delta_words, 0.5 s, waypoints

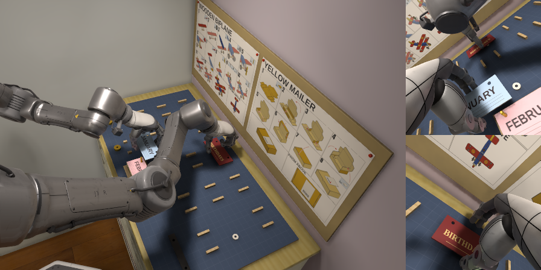R 115 823 778, 0 100 0, 90 0 44, 66, tips 12 9 134, 26 92 135, 7 92 136, -11 44 71. L -137 790 738, 0 100 0, -89 0 -45, 55, tips 13 -15 134, 25 -86 136, 7 -86 135, -11 -44 70. Base. Camera 868, 5 70 71, 100 -7 0

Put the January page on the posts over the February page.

R left 1 down 16 near 1 open 1t500499500i500500500m500500500r500500500 L left 6 down 1 near 46 tipaway 1 close 2t500498500i500501500m500501500r500500499 B500500500
